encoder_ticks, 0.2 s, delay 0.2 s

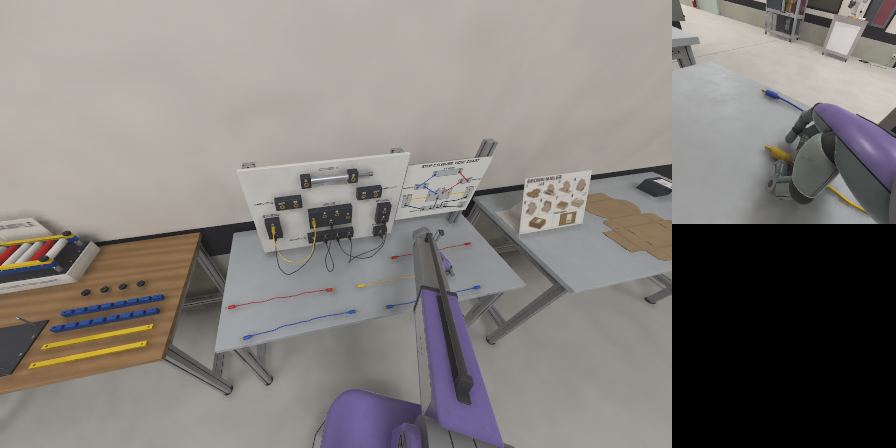R joints 3 71 299 -41 -90 158, 755 -192 11, 26 -37 -89, -82 -57 0, 12, tips 17 26 104, 17 69 105, 6 36 87, -9 32 78, -18 32 71. Torso joints 696. Base. Camera 37 188 920, 70 15 -70, 21 -98 0
2086,2857,299,1582,1021,3849,12,17,26,104,17,69,105,6,36,87,-9,32,78,-18,32,71,696,0,0,2048

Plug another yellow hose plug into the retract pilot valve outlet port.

2089,2845,306,1581,1033,3856,11,17,26,104,17,70,105,6,36,86,-9,32,78,-18,32,71,696,0,0,2048
